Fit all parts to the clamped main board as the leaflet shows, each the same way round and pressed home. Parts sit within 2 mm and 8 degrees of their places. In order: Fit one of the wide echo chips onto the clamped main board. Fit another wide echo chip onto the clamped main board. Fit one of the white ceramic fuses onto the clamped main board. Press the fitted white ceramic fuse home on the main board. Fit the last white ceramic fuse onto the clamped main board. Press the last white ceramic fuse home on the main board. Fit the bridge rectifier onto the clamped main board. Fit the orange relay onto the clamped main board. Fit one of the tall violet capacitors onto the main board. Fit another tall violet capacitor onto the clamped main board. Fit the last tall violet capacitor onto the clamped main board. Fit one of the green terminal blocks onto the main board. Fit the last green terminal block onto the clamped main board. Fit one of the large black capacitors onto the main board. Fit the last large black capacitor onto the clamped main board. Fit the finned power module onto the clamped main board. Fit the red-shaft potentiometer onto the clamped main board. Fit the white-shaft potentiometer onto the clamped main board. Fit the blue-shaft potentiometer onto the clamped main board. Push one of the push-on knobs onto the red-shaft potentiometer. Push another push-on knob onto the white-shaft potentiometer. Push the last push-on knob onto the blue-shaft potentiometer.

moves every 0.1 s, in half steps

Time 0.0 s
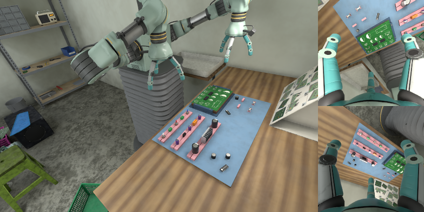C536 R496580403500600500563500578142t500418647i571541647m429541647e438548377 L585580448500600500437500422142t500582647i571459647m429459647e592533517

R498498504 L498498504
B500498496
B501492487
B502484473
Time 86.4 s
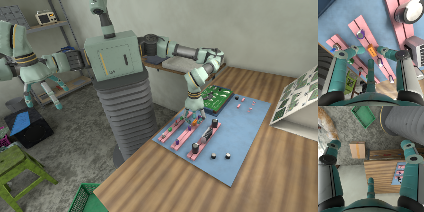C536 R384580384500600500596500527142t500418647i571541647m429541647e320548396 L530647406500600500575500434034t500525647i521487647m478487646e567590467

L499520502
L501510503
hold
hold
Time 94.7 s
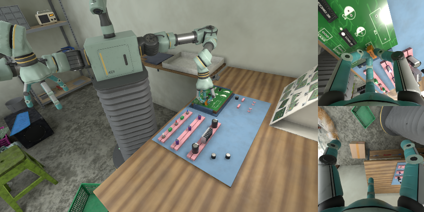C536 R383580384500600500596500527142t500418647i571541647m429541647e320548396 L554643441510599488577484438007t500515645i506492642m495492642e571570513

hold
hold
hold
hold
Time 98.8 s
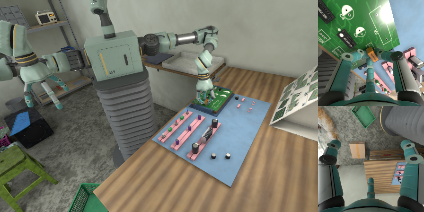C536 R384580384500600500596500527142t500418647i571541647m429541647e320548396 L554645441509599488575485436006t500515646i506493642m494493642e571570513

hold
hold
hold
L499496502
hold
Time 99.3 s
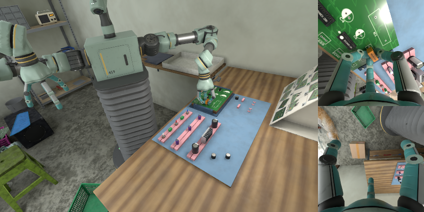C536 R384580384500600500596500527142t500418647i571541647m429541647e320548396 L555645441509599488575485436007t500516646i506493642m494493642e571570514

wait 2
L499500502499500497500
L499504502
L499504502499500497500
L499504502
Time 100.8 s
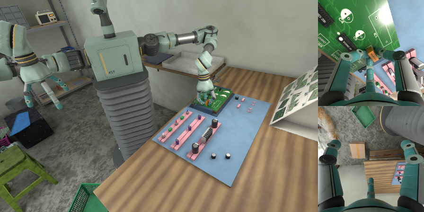C536 R384580384500600500596500527142t500418647i571541647m429541647e320548396 L555646441511599487575483436013t500520646i507492642m493492642e571570513

Li506496502m493496502
Lt500499501i508496504m492495504
Lt500497501
Lm495497503
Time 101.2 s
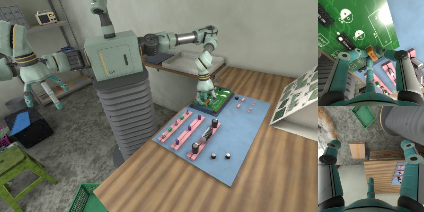C536 R384580384500600500596500527142t500418647i571541647m429541647e320548396 L555646441511599487575483436018t500521646i511490642m489489643e571570513

L498502504i504499503m498499502
Li503499503m500500502
hold
hold
hold
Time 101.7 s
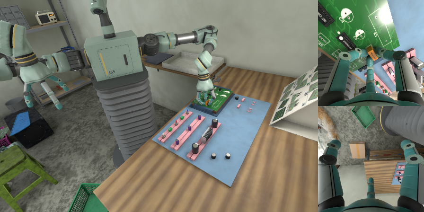C536 R384580384500600500596500527142t500418647i571541647m429541647e320548396 L555646441511599487575483436016t500520646i511491643m489490644e571570513

L501500503i499499500m501500500
L501496503i499500500m500500499
L502494501507500505500t500501500i501500500m499499500
L502490501515500511500
L502486501519500516500i503499501m498499501
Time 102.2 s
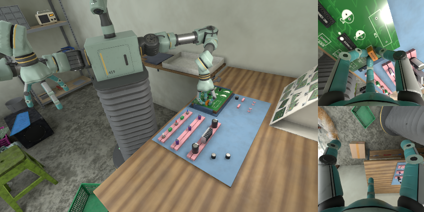C536 R384580384500600500596500527142t500418647i571541647m429541647e320548396 L555646442508599490575487435017t500521646i511491643m489490643e572571513

L504486502521500517500m498500501
L502488501515500515500m498500501
Li503500502m496500502
L499496502503500503500i504500502m496500502
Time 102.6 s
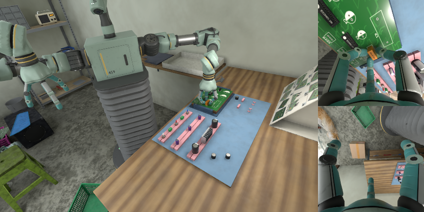C536 R384580384500600500596500527142t500418647i571541647m429541647e320548396 L555644442500600500576500435020t500521646i513490645m486490645e572572509

Li504500502m496500502
hold
hold
Lt500495500i496502500m504503500
hold
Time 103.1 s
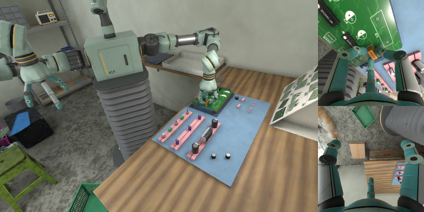C536 R384580384500600500596500527142t500418647i571541647m429541647e320548396 L555644442500600500576500435023t500520646i516490647m483490647e572572509

Lt500495500i496503500m505503500
Lt500499499i499501499m502501499
Lt500493497i492505496m509505495
Lt500487493i485509491m515510490
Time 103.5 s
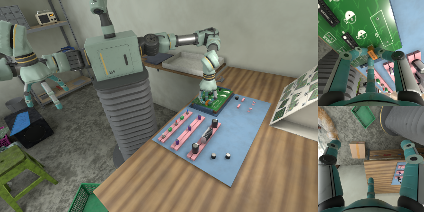C536 R384580384500600500596500527142t500418647i571541647m429541647e320548396 L555644442500600500576500435016t500518647i513491646m488492646e572572509

Lt500483491i482512488m517512488
Lt500484492m515511490
Li488510491
Lt500484492
hold
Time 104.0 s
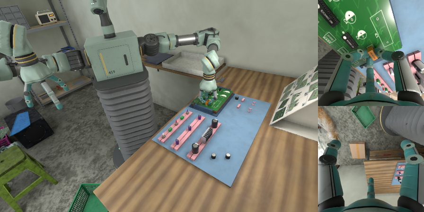C536 R384580384500600500596500527142t500418647i571541647m429541647e320548396 L556644442500600500576500435008t500516646i506493643m494493643e572572509

hold
L497502501
L497508501
L497514503
L498518504
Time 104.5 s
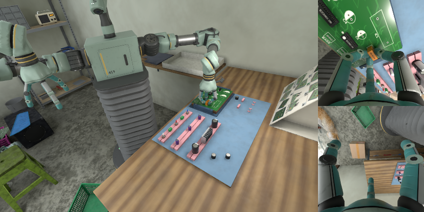C536 R384580384500600500596500527142t500418647i571541647m429541647e320548396 L555645442500600500576500435008t500516646i506493643m494493643e572572509

L498518504
hold
hold
hold
L498508504t500492497i494506496m506506496
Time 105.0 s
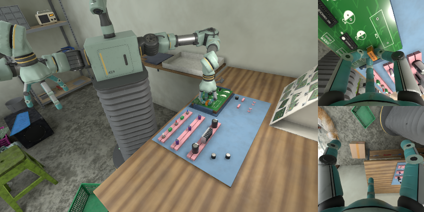C536 R383580384500600500596500527142t500418647i571541647m429541647e320548396 L555645442500600499576499435007t500516645i506492643m494492643e572573509

L498502504t500501500i500501500m500501500
L498500504t500502500i501499500m499499500
L499496502t500502500i502499500m498499500
Lt500503500i503498500m497498500
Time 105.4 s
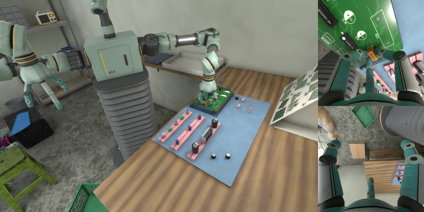C536 R384580384500600500596500527142t500418647i571541647m429541647e320548396 L555645442500600500576500434013t500519646i508491643m493491643e572573509

L499490502i503499500m497499500
L499484502m497499500
L497474501i503499501m496499501
L492456493i506499502m494499502
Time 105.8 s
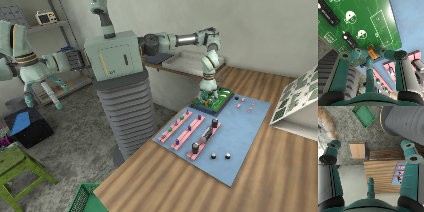C536 R384580384500600500596500527142t500418647i571541647m429541647e320548396 L555643442500600500576500435019t500521646i511490644m488489644e572572509

L485440479t500501500i507499502m493499502
L465440447t500501501i506499502m494499502
L449450419t500501501i504499502e508534400
L436470398m497500501
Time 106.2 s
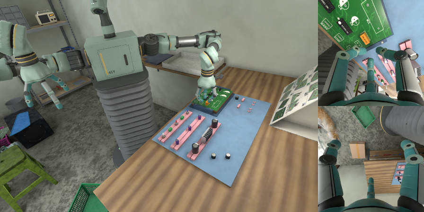C536 R384580384500600500596500527142t500418647i571541647m429541647e320548396 L550634433500600500576500434027t500522647i518488646m482489646e573575502

L435486394t500501500i502500501
L440504404
L450516421
L467530450
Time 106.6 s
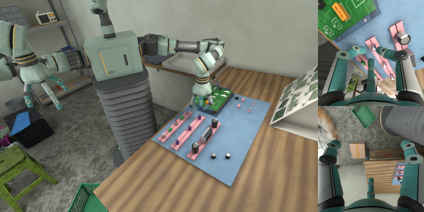C536 R384580384500600500596500527142t500418647i571541647m429541647e320548396 L541635417500600500576501435029t500523647i519489647m481489646e572581482

L484538476
L493536495
L499526502
L499514502
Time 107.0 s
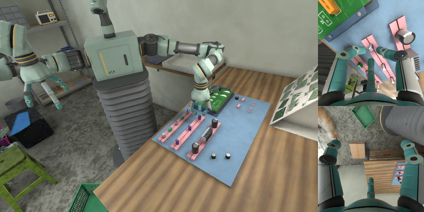C536 R384580384500600500596500527142t500418647i571541647m429541647e320548396 L540641415500600500576500435029t500523647i519489647m481489646e571585479

hold
hold
hold
hold
L499506502t500499500
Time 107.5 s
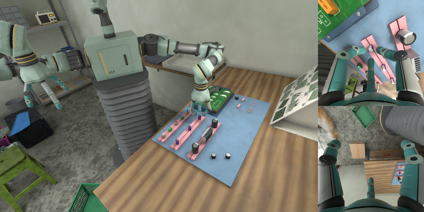C536 R384580384500600500596500527142t500418647i571541647m429541647e320548396 L539642415500600500576500434029t500523647i519489647m481489646e571585479

L499514502
L499524502
L499530502
L501526503
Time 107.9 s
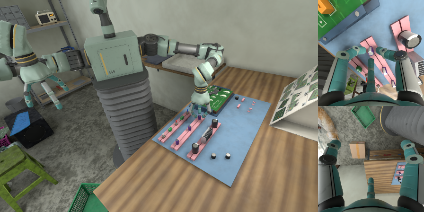C536 R384580384500600500596500527142t500418647i571541647m429541647e320548396 L540646415500600500576500435028t500522647i519489647m481489646e571586479

L501520503
L499510502
hold
hold
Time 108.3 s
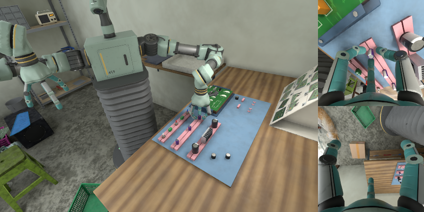C536 R384580384500600500596500527142t500418647i571541647m429541647e320548396 L540648415500600500576500435028t500522647i519489647m481489646e570588479

hold
Lt500496500i496502500m503502500
Lt500495500i495503500m504502500
Lt500495500m504502500
Lt500495500i495503500m504502500
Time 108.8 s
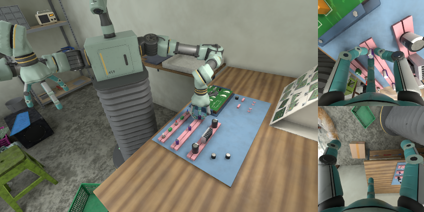C536 R384580384500600500596500527142t500418647i571541647m429541647e320548396 L540648415500600500576500435019t500516647i515491647m484491646e570588479

Lt500495500i495503500m504502500
Lt500495500i495503500m504502500
Lt500499500i499501499m504502500
Lt500496498i494504497m505503498
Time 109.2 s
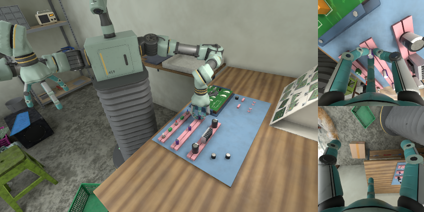C536 R384580384500600500596500527142t500418647i571541647m429541647e320548396 L540648415500600500576500435013t500514647i513493647m487492647e570588479

Lt500490494i486508491m512507492
Lt500488493i484509490m514508491
L499496502
L499486502t500489495i486508492
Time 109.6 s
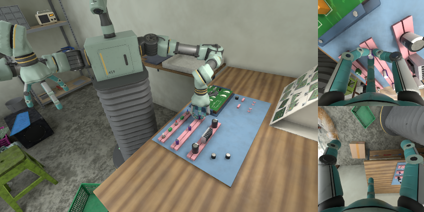C536 R384580384500600500596500527142t500418647i571541647m429541647e320548396 L540648415500600500576500435011t500513646i511494646m488493646e570588479

L501474503
L507450509
L516432524
L538426554
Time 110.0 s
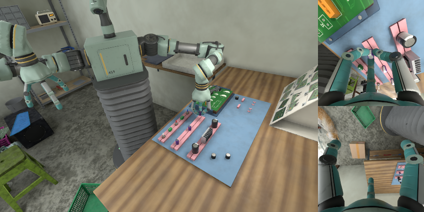C536 R384580384500600500596500527142t500418647i571541647m429541647e320548396 L541640417500600500576500434011t500513646i511493646m488493646e571585480

L560432585
L579452612
L589470625
L593486631
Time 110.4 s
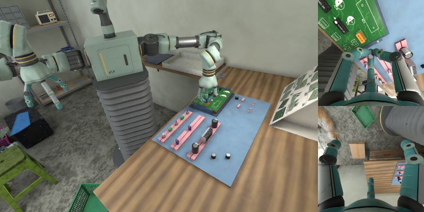C536 R384580384500600500596500527142t500418647i571541647m429541647e320548396 L554633435500600500576500435011t500513646i511493646m488493646e573575500

L593494631
L590498628
L585500619e465442613
L575504606
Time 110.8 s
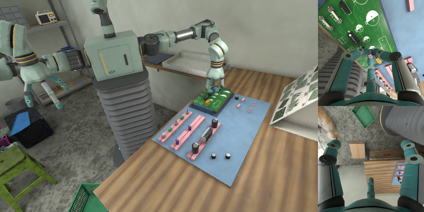C536 R384580384500600500596500527142t500418647i571541647m429541647e320548396 L569633455499600500576500434011t500513646i511493646m488493646e569563522

L563512590
L542528562
L522538535
L507538514
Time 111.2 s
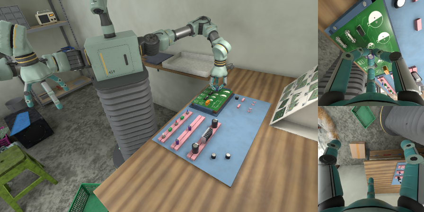C536 R384580384500600500596500527142t500418647i571541647m429541647e320548396 L576638465499600500575500434011t500513646i511493646m488493646e565559531

L502528505
L499516502
Lm513509492
hold
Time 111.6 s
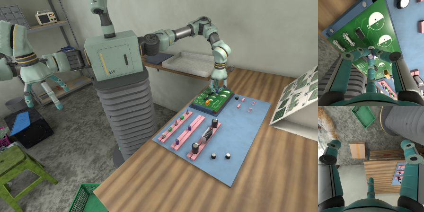C536 R384580384500600500596500527142t500418647i571541647m429541647e320548396 L577641465500600500576500434011t500513646i511494646m488493646e565559531

hold
L497498501
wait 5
L499500502499496502500
L502502501497494501500
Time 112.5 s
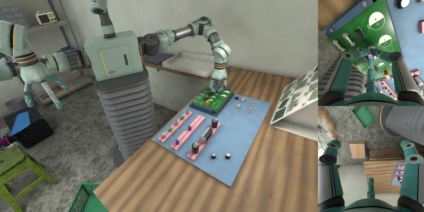C536 R384580384500600500596500527142t500418647i571541647m429541647e320548396 L577641465499600500576500435011t500513646i511494646m488493646e565560531

L502504501497494501500
L500504500
L497506501
L497508501
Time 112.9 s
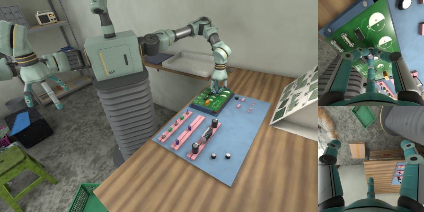C536 R384580384500600500596500527142t500418647i571541647m429541647e320548396 L577643465499600499577500437011t500513646i511494646m488493646e565560531

hold
hold
hold
L499504502
L499510502
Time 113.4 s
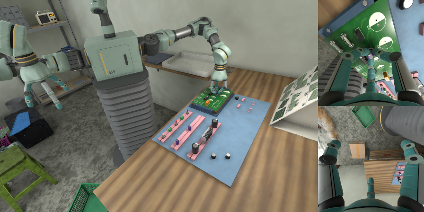C536 R384580384500600500596500527142t500418647i571541647m429541647e320548396 L577643465499600499577500437011t500513646i511494646m488493646e565560530

L497516501t500488494
L497518501t500486492i484510490m516510490
L499518502t500485492i482511489m517511489
Lt500484491i481511488m518512488
